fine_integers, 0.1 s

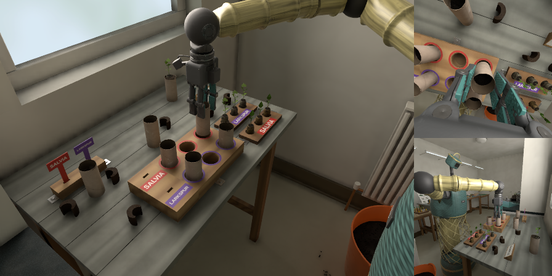R 720 -121 993, 0 0 -100, 5 -100 0, 42. Camera 258 434 1451, 49 -61 -62, -78 -62 0
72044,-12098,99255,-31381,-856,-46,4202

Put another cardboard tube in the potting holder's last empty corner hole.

71983,-12078,98127,-31379,-857,-54,4028
